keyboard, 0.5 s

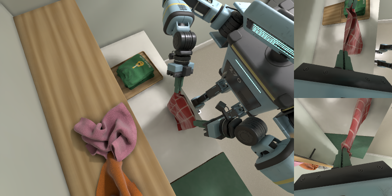R 140 673 286, -4 71 -70, 82 42 38, 2. L 212 676 138, -53 80 28, 83 41 38, 2. Base. Camera 1044, 0 94 35, 100 0 0

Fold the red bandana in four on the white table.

R> a29 f12 s13 k1 j3 x2 L> a29 f11 s13 k1 j3 x2
